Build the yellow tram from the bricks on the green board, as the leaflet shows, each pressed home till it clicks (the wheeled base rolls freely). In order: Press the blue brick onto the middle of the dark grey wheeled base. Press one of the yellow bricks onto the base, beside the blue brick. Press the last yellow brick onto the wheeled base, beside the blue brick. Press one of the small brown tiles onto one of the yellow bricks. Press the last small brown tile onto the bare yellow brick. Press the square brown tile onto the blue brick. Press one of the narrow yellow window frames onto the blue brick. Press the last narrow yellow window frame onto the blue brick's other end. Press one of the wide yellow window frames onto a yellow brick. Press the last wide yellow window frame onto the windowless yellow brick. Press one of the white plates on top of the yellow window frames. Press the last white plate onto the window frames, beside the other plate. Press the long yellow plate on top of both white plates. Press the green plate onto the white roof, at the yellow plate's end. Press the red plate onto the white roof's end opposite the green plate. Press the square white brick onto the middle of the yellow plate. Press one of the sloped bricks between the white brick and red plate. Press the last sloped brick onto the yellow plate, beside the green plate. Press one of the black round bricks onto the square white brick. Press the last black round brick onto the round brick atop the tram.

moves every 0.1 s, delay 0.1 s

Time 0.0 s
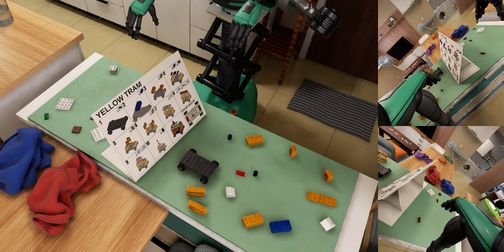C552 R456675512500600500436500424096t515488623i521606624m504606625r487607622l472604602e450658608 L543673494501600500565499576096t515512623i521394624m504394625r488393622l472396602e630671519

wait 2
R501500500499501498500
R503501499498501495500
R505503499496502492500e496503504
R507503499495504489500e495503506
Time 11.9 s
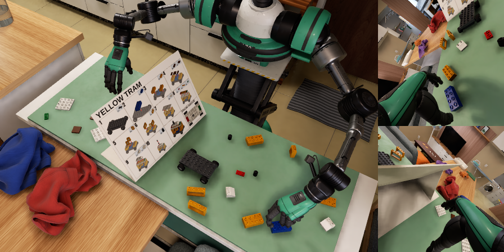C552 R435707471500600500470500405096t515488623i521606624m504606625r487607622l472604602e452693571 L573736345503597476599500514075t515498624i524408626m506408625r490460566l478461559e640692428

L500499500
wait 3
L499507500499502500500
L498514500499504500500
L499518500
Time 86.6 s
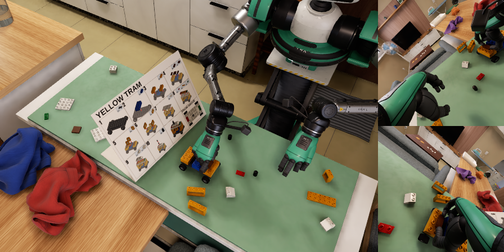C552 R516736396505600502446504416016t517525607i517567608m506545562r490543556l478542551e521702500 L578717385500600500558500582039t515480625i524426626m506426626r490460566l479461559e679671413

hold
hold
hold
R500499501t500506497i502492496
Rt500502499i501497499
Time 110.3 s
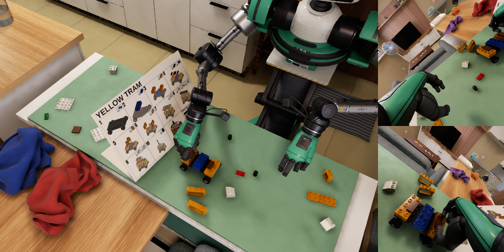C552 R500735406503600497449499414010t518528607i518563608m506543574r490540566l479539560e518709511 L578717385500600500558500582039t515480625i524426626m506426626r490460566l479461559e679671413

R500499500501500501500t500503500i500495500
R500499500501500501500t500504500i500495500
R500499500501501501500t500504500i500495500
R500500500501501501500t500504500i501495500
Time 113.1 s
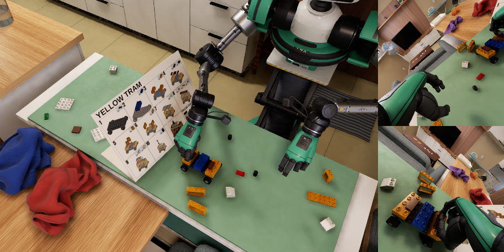C552 R500736406500600499448500415000t517541605i520551606m506543569r491540562l479539555e518709510 L578717385500600500558500582039t515480625i524426626m506426626r490460566l479461559e679671413

R501485501t500497501r500500502
R500481503500499500500i499503501r500500502l500500502
R499473507500496500500
R499465512500493500500r499500502l500500502
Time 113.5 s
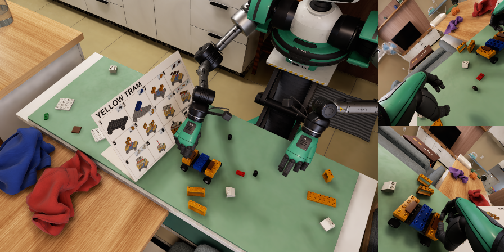C552 R500730407501600499449500414000t517537606i519557608m506543574r491540564l479539558e517706510 L578717385500600500558500582039t515480625i524426626m506426626r490460566l479461559e679671413

R499458517500492500500
R499455520501491500500
R498454521501490500500
R498454521500490499500
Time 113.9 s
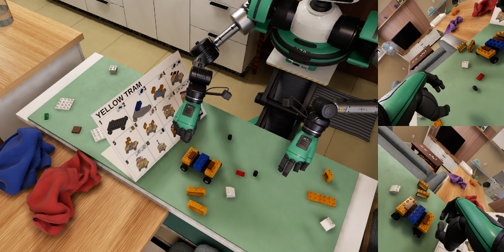C552 R499711414500600499461499408000t517537606i519557608m506543574r490540566l479539559e512701513 L578717385500600500558500582039t515480625i524426626m506426626r490460566l479461559e679671413

R499454521500491499500e488481506
R499455521501491500500
R499454521501490500500
R499455521500490499500
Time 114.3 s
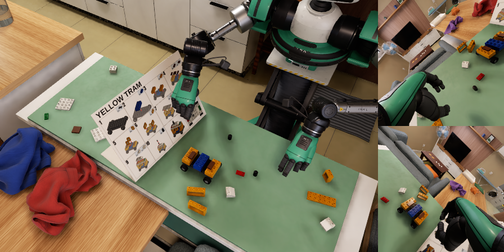C552 R498692423500600500474500403000t517537606i519557608m506543574r490540566l479539559e507693514 L578717385500600500558500582039t515480625i524426626m506426626r490460566l479461559e679671413

R498457520500491500500
R498461518500492500500
R499469514501494499500
R500478510501496500500e496485501
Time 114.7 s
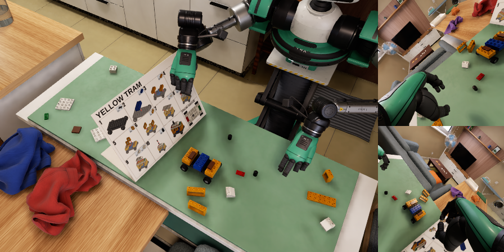C552 R498674432500600499487499401000t517537606i519557608m506543574r490540566l479539559e505685514 L578717385500600500558500582039t515480625i524426626m506426626r490460566l479461559e679671413

R500487506500497500500e496490503
Re498496502
hold
hold
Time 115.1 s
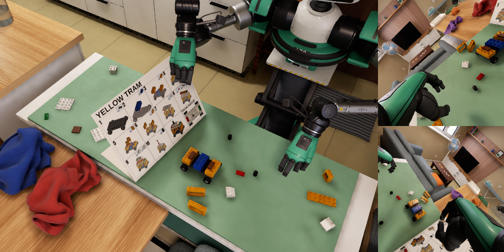C552 R498669434501600500490500400000t517537606i519557608m506543574r490540566l479539559e504682515 L578717385500600500558500582039t515480625i524426626m506426626r490460566l479461559e679671413

hold
B501497500
B502490500
B504481500
B506471500
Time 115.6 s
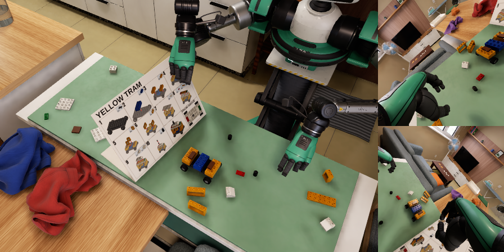C552 R496669434500600500490500400000t517537606i519557608m506543574r490540566l479539559e500682516 L577717385500600500558500582039t515480625i524426626m506426626r490460566l479461559e675671414

B508462499
B510454499
B512448499
B513442500
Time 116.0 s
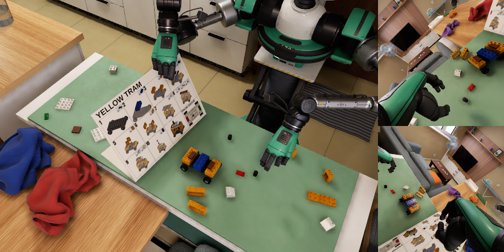C552 R478669441500600500490500401000t517537606i519557608m506543574r490540566l479539559e482682523 L559717392500600500558500581039t515480625i524426626m506426626r490460566l479461559e656671421

B514437500
B514434499
B515433499
B515433499
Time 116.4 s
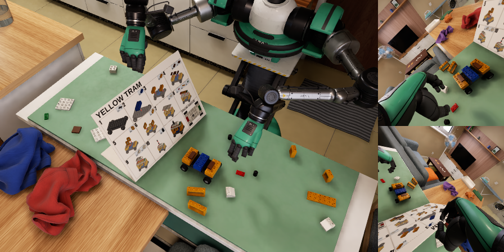C552 R451670450501600500490500401000t517537606i519557608m506543574r490540566l479539559e454682533 L532717401500600500558500581039t515480625i524426626m506426626r490460566l479461559e629671430

B515435499
B513438499
B513442500
B512447500
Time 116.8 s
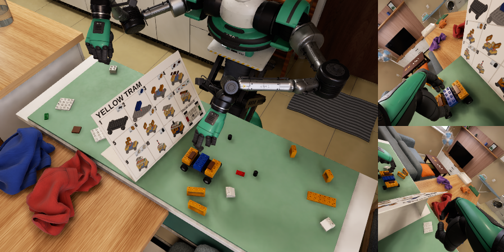C552 R424670460501600500489500401000t517537606i519557608m506543574r490540566l479539559e428682542 L504717411500600500558500581039t515480625i524426626m506426626r490460566l479461559e602671439

B510453499
R502499499 B508461499
B507470500
B505479500
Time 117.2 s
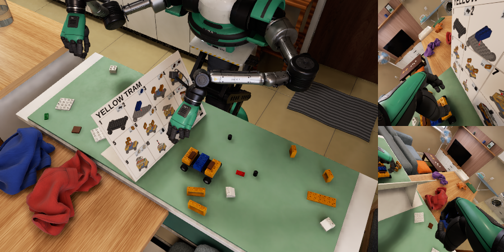C552 R405670467501600500489500401000t517537606i519557608m506543574r490540566l479539559e411682548 L485717417500600500558500581039t515480625i524426626m506426626r490460566l479461559e585671445

B502489500
hold
hold
hold
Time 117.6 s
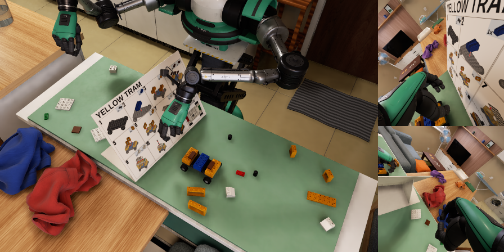C552 R401670468501600500489500401000t517537606i519557608m506543574r490540566l479539559e409682549 L482717419500600500558500581039t515480625i524426626m506426626r490460566l479461559e583671446

hold
hold
hold
hold
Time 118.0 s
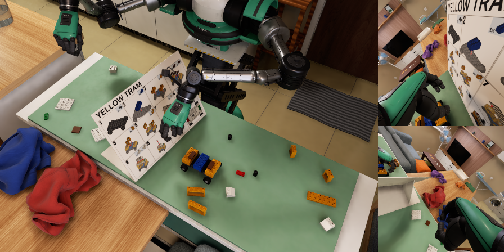C552 R402670468501600500489500401000t517537606i519557608m506543574r490540566l479539559e409682549 L482717419500600500558500581039t515480625i524426626m506426626r490460566l479461559e583671446

hold
R498508497t500497500i499503500
R495519494t500491502i499508500
R491530490t499487501i498513500
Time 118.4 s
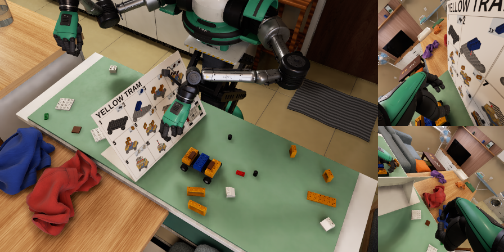C552 R401672467501600500489500401000t517536606i518559608m506543574r490540566l479539559e409684550 L482717419500600500558500581039t515480625i524426626m506426626r490460566l479461559e583671446

R489538487t499486500i498514500
R489544486t499490499
R488546485
R488546484
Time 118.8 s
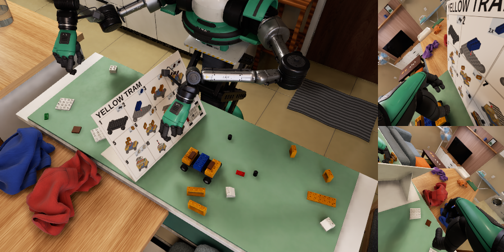C552 R397689462501600500489500401022t516521607i516573608m506543574r490540566l479539559e410692552 L482717419500600500558500581039t515480625i524426626m506426626r490460566l479461559e583671446

R488546485t500499500
R488546485
R487546485500500501500
R487546484
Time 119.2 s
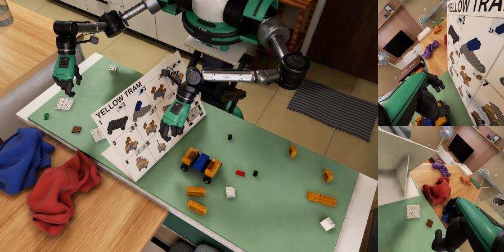C552 R391709455501600500489500401024t516520606i516574608m506543574r490540566l479539559e413698551 L482717419500600500558500581039t515480625i524426626m506426626r490460566l479461559e583671446

R488545484
R488546485
R488545486
R490542488
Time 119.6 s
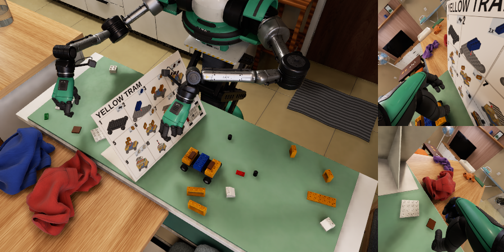C552 R386729448501600501490501401024t516520606i516574608m506543574r490540566l479539560e417702547 L482717419500600500558500581039t515480625i524426626m506426626r490460566l479461559e583671446

R493537491499501501500
R496528495
R498519498
R500510499
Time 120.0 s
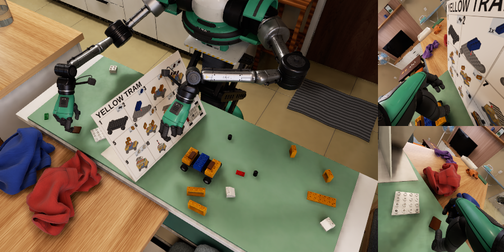C552 R383744445500600500489500401024t516520606i516574608m506543574r490540566l479539560e420704544 L482717419500600500558500581039t515480625i524426626m506426626r490460566l479461559e583671446

hold
hold
hold
hold
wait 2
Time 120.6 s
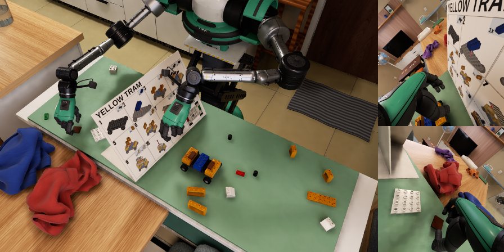C552 R383745445500600500489500401024t516520606i516574608m506543574r490540566l479539560e420704544 L482717419500600500558500581039t515480625i524426626m506426626r490460566l479461559e583671446

R499498500
hold
R500499500
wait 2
R500501500500499500500
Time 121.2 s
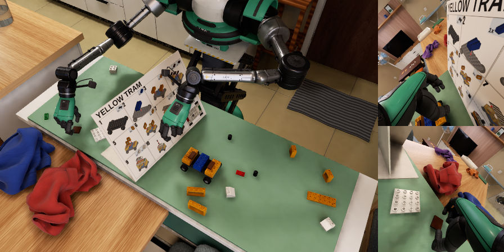C552 R383745445500600500489500401024t516520606i516574608m506543574r490540566l479539559e420704544 L482717419500600500558500581039t515480625i524426626m506426626r490460566l479461559e583671446

R499503499500498500500
R499503498500497500500
R499504499
R499504500
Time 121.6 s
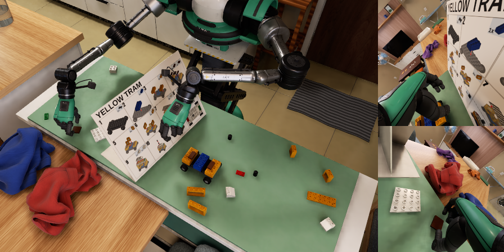C552 R382747444500600500492500400024t516520606i516574608m506543574r490540566l479539560e420704542 L482717419500600500558500581039t515480625i524426626m506426626r490460566l479461559e583671446

R500504500
R500504500
R500504500
R500503500
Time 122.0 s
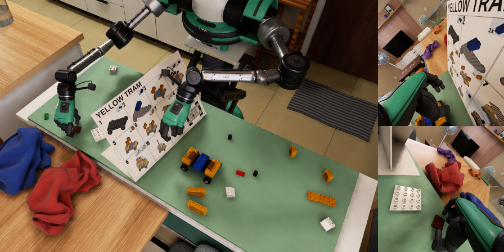C552 R382749444500600500492500400024t516520606i516574608m506543574r490540566l479539560e421704542 L482717419500600500558500581039t515480625i524426626m506426626r490460566l479461559e583671446

R501502500
R501502501
R500502501
R499502500
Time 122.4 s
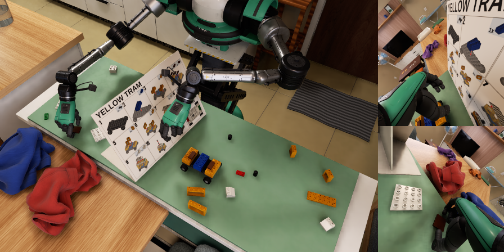C552 R382750444500600500492500400024t516520606i516574608m506543574r490540566l479539560e421704542 L482717419500600500558500581039t515480625i524426626m506426626r490460566l479461559e583671446

R500502500
R500502500
R500502500
R500502500
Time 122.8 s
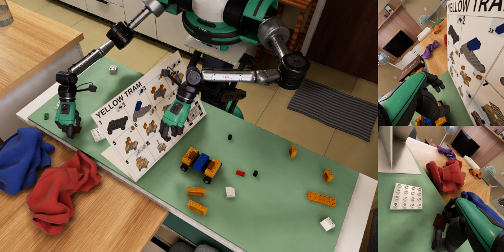C552 R382750444500600500492500400024t516520606i516574608m506543574r490540566l479539560e421704542 L482717419500600500558500581039t515480625i524426626m506426626r490460566l479461559e583671446

R500503501i500501500
R500500500
hold
hold
hold
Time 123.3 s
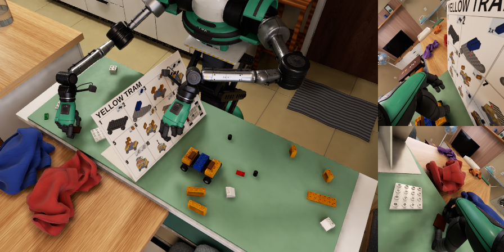C552 R382750444500600500492500400024t516520606i516574607m506543574r490540566l479539560e421704542 L482717419500600500558500581039t515480625i524426626m506426626r490460566l479461559e583671446

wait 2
R500500501t500503500i500497501
Rt500504500i500496501
R500501501t501504500i501495500
Ri501495500
Rt501503500i501495500
Ri500495500
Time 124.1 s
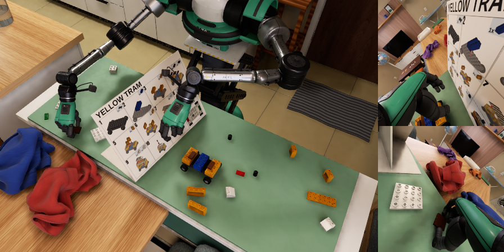C552 R382750444500600500492500400017t517524607i517569608m506543574r490540566l479539560e421704542 L482717419500600500558500581039t515480625i524426626m506426626r490460566l479461559e583671446

R500499500t500502500i500498500
R500497500t499500499i500497499m500500499
R500493500t500504498i501494497m500500497r500501498l500500497
R500490500t500508497i501491496r500500497l501500497
R500488501i501493497m500500497
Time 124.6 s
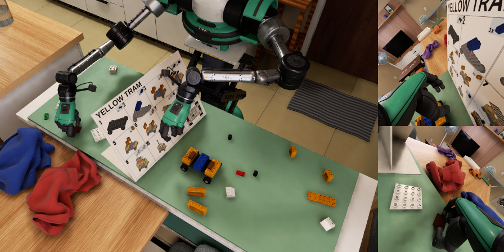C552 R382749444500600500492500400016t517524606i517567607m506543572r490540565l478539558e421704542 L482717419500600500558500581039t515480625i524426626m506426626r490460566l479461559e583671446

R500488501t501510497i502491497m500500497r500500497l501501498
R500492500m500500497r500500497l501500498
Rm500500497l500500498
Rm500500497r500500497l500500498
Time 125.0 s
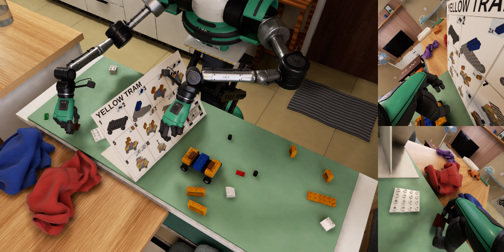C552 R382745444500600500492500400015t517525607i518567608m506544569r490540561l479540555e420703543 L482717419500600500558500581039t515480625i524426626m506426626r490460566l479461559e583671446

hold
R501498501m500500497r500501497l500501498
R501490503
R501481506
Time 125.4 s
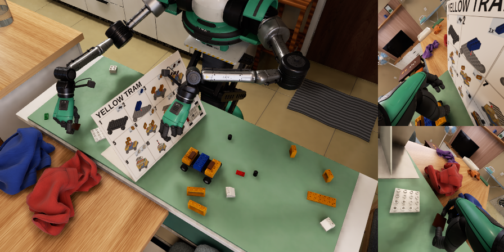C552 R382744445500600500492500400015t517525607i518567608m506544565r490541558l478541553e420703543 L482717419500600500558500581039t515480625i524426626m506426626r490460566l479461559e583671446

R502471513t501510496m500501498r500501498l500501498
R504464522
R505460528
R506459530501500499500m500501499r500502499
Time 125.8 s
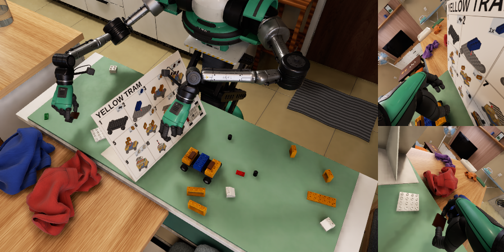C552 R384729453499600499492499400016t518525607i518567608m506545563r490541556l478542551e415703551 L482717419500600500558500581039t515480625i524426626m506426626r490460566l479461559e583671446

R507459531
R506459531
R506459532
R506459532
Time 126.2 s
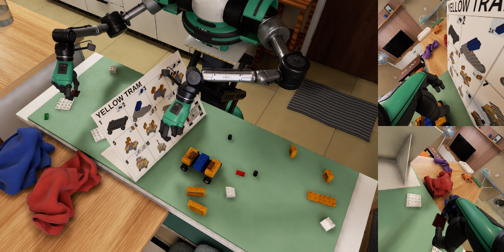C552 R386712466500600500492500400016t518525607i518567608m506545563r490543556l478542551e411701561 L482717419500600500558500581039t515480625i524426626m506426626r490460566l479461559e583671446

R506459532
R506459532
R506458531
R506458531
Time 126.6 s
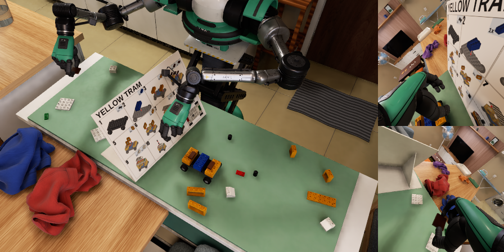C552 R389694480500600500492500400016t518525607i518567608m506545563r490543556l478542551e408696568 L482717419500600500558500581039t515480625i524426626m506426626r490460566l479461559e583671446

R506458532
R506459531e493481513
R505462529e492477517
R505467525e493474520
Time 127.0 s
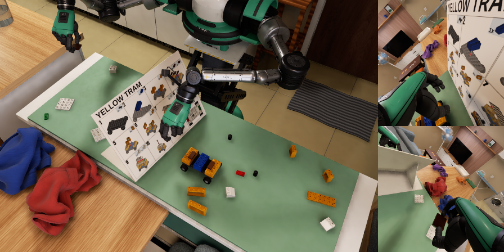C552 R391677493500600500492500400016t518525607i518567608m506545563r490543556l478542551e404688574 L482717419500600500558500581039t515480625i524426626m506426626r490460566l479461559e583671446

R504475519e495478517
R502482513e498487510
R501492507e499495504
R500497502
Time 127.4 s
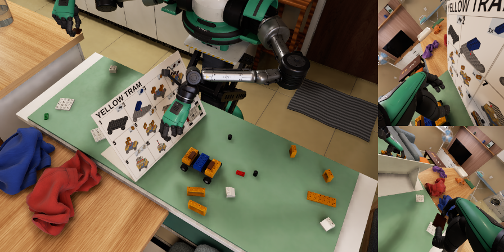C552 R392669499500600500492500400016t518525607i518567608m506545563r490543556l478542551e403681579 L482717419500600500558500581039t515480625i524426626m506426626r490460566l479461559e583671446

hold
hold
hold
hold
B500502500
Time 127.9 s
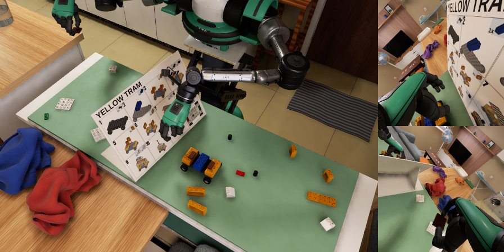C552 R392670499500600501492501400016t518525607i518567608m506545563r490543556l478542551e403681579 L482717419500600500558500581039t515480625i524426626m506426626r490460566l479461559e583671446

B500507500
B500514500
B500522500
B500529500
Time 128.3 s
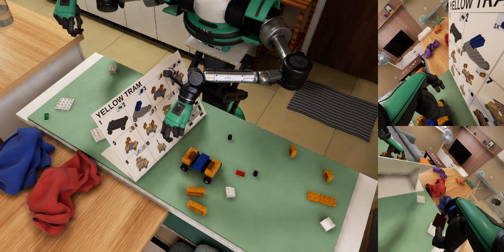C552 R396670496501600501492501400016t518525607i518567608m506545563r490543556l478542551e408681576 L486717416500600500558500581039t515480625i524426626m506426626r490460566l479461559e587671443

B501536499
B501543499
B500548499
B500553499
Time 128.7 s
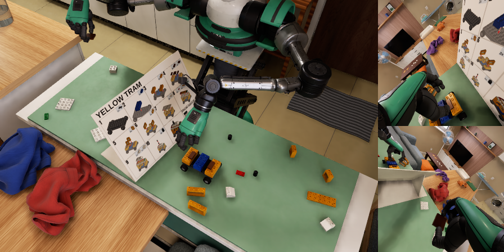C552 R411670487500600501492501400016t518525607i518567608m506545563r490543556l478542551e423681567 L501717406500600500559500581039t515480625i524426626m506426626r490460566l479461559e602671434

B501557499
B501561499
B500564500
B500566500
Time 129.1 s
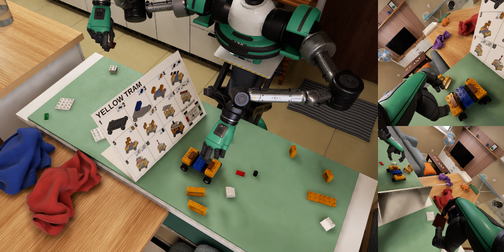C552 R433670473500600501491501400016t518525607i518567608m506545563r490543556l478542551e445681553 L523717392500600500559500581039t515480625i524426626m506426626r490460566l479461559e624671419

B501567499
B501567499
R500500500500501500500 B501566499
B500565499
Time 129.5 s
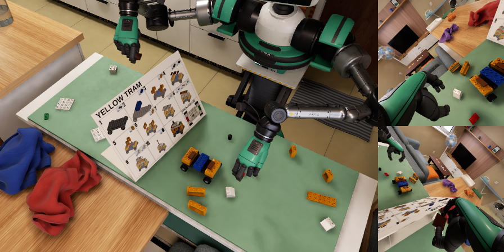C552 R458670457500600501491501400016t518525607i518567608m506545563r490543556l478542551e469681538 L547717376500600500559500581039t515480625i524426626m506426626r490460566l479461559e648671403

B500563499
B500559499
B501555499
B501551499
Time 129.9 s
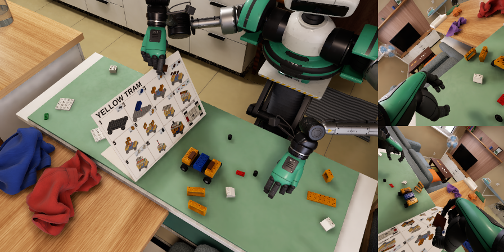C552 R480669444500600501490501401016t518525607i518567608m506545563r490543556l478542551e491681524 L569717362500600500559500581039t515480625i524426626m506426626r490460566l479461559e669671389

B501545500
B500539500
B500533500
B500526499
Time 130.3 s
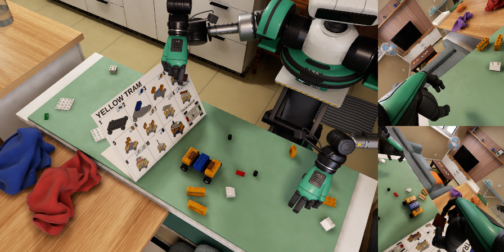C552 R494669434500600501490501401016t518525607i518567608m506545563r490543556l478542551e506681514 L583717353500600500559500581039t515480625i524426626m506426626r490460566l479461559e684671379

B500518500
B500511500
hold
R498500501
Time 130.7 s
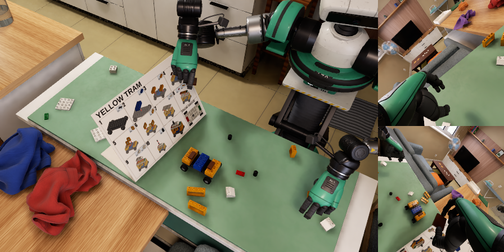C552 R499669431500600501490501401016t518525607i518567608m506545563r490543556l478542551e510681512 L588717350500600500559500580039t515480625i524426626m506426626r490460566l479461559e688671376

hold
hold
hold
R503508495500502500500
